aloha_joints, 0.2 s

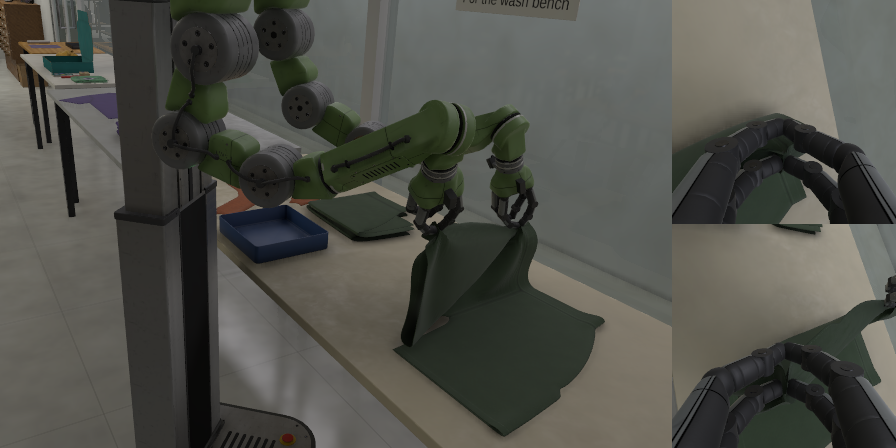R joints 7 -19 81 58 146 164 82, 472 -102 1065, -1 57 -82, 81 49 33, 0, tips 18 -4 146, 18 5 147, -18 8 145, -18 -8 145. L joints -8 23 30 59 118 122 -11, 660 205 979, 25 31 -92, 83 42 37, 0, tips 18 4 147, 18 -5 147, -18 -8 145, -18 7 144. Torso joints 771. Base. Camera 482 -1141 1459, -17 91 -38, 98 21 6
[-0.138, 0.408, 0.519, 1.024, 2.052, 2.130, -0.194, 0.00, 0.018, 0.004, 0.147, 0.018, -0.005, 0.147, -0.018, -0.008, 0.145, -0.018, 0.007, 0.144, 0.122, -0.335, 1.421, 1.005, 2.542, 2.865, 1.434, 0.00, 0.018, -0.004, 0.146, 0.018, 0.005, 0.147, -0.018, 0.008, 0.145, -0.018, -0.008, 0.145, 0.771, 0.000, 0.000, 0.000]

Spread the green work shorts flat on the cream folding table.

[-0.149, 0.450, 0.496, 0.991, 2.059, 2.116, -0.170, 0.00, 0.018, -0.030, 0.122, 0.018, 0.042, 0.107, -0.018, 0.035, 0.112, -0.018, -0.034, 0.113, 0.164, -0.253, 1.398, 0.909, 2.548, 2.871, 1.388, 0.00, 0.018, 0.030, 0.122, 0.018, -0.041, 0.107, -0.018, -0.035, 0.112, -0.018, 0.034, 0.112, 0.771, 0.000, 0.000, 0.000]
